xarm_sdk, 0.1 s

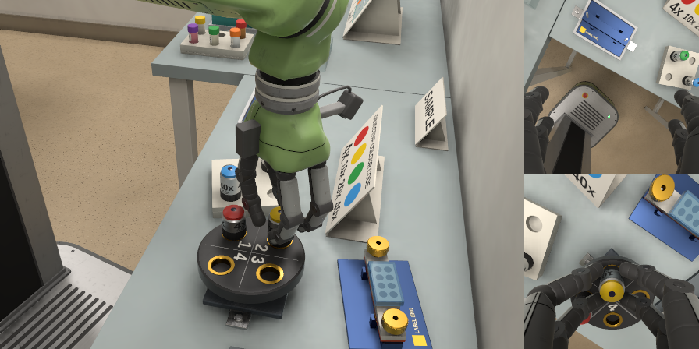R 625 -54 82, 0 0 -100, 88 -47 0, 15, tips 19 -16 146, 18 16 146, -18 16 147, -18 -16 146. L 326 199 222, 22 0 -98, 69 -71 15, 126, tips 18 74 147, 18 -74 147, -18 -74 147, -18 74 147. Camera 827 -467 481, -39 70 -60, 87 49 2
right.set_servo_cartesian([624.9, -54.5, 81.6, -180.0, 0.1, 62.0])
right.set_gripper_position(104)
right.move_thumb(18.6, -15.7, 146.4)
right.move_index(18.4, 15.8, 146.4)
right.move_middle(-18.4, 15.6, 146.6)
right.move_ring(-18.4, -15.9, 146.3)
left.set_servo_cartesian([325.9, 199.1, 222.1, 171.2, -8.8, 45.4])
left.set_gripper_position(850)
left.move_thumb(18.4, 74.0, 146.6)
left.move_index(18.4, -74.1, 146.5)
left.move_middle(-18.4, -74.1, 146.5)
left.move_ring(-18.4, 74.1, 146.5)

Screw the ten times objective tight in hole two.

right.set_servo_cartesian([625.2, -54.3, 81.7, -180.0, 0.1, 61.8])
right.set_gripper_position(67)
right.move_thumb(18.6, -11.7, 146.4)
right.move_index(18.4, 11.8, 146.4)
right.move_middle(-18.4, 10.6, 146.6)
right.move_ring(-18.4, -11.9, 146.3)
left.set_servo_cartesian([325.9, 198.9, 222.1, 171.2, -8.9, 45.4])
